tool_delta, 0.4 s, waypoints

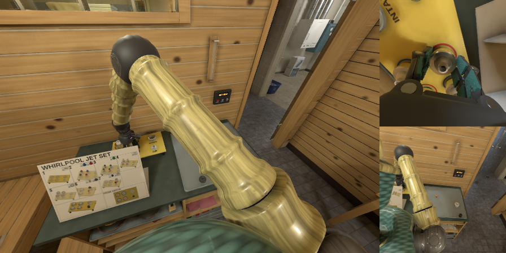R -384 667 556, 0 100 1, -33 1 -94, 55. Base. Head -22 40. Camera 753, 0 64 77, 100 0 0

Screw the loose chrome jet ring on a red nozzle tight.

R501501501499500499515 B500500500 E501500
